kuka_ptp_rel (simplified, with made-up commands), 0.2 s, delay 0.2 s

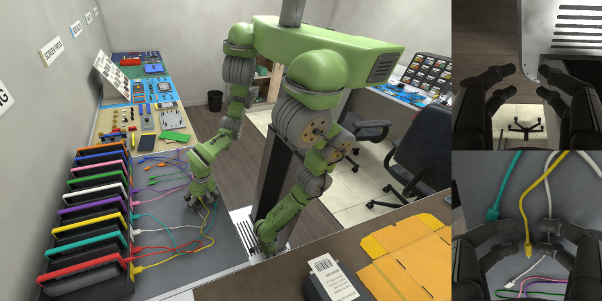R joints -50 -30 75 65 56 -145 99, 315 68 823, 0 -4 -100, 99 15 0, 21, tips 19 -18 131, 18 19 131, -18 18 131, -18 -18 131. L joints 0 -55 42 49 164 59 -106, 18 198 462, -27 0 -96, 0 -100 0, 30, tips 18 23 147, 18 -23 147, -18 -23 147, -18 23 147. Torso joints 656. Base. Camera 424 553 1495, -29 -72 -63, -94 34 4

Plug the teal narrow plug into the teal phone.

R: PTP_REL {A1 -0.10, A2 -0.06, A3 0.83, A4 -0.52, A5 0.45, A6 -0.57, A7 0.54}
R: GRIP(20.1)
L: GRIP(30.3)
